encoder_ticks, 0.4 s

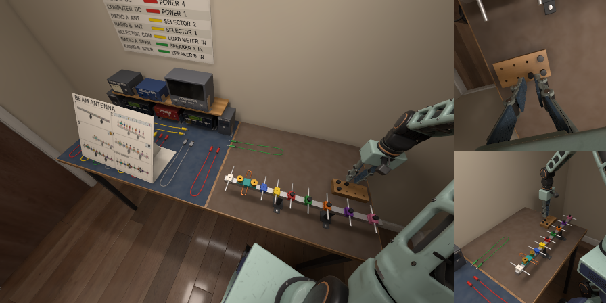R joints 12 37 7 98 -6 45 -18, 542 -63 83, 0 0 -100, -27 96 0, 20. Torso joints 345. Head 33 52. Camera -17 176 675, 52 34 -78, 55 -84 0
2184,2471,2125,3164,1980,2559,1845,20,345,2426,2634

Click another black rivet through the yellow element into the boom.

2181,2489,2121,3170,1976,2533,1848,20,345,2424,2634
